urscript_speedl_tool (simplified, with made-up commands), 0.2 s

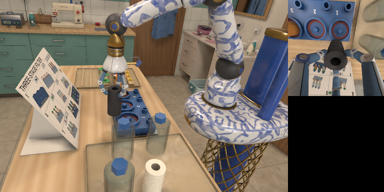R -84 369 684, -1 100 0, -22 0 -98, 48, tips 0 -33 146, 28 16 146, -28 16 146. Base. Camera 552, 4 49 87, 100 -9 0

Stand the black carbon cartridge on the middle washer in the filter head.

speedl(in_tool([0.022, -0.257, -0.018, 0.00, 0.00, 0.00]), a=5)
rq_move(195)
set_thumb([0.000, 0.000, 0.000])
set_index([0.000, 0.000, 0.000])
set_middle([0.000, 0.000, 0.000])
set_base([0.000, 0.000, 0.00])
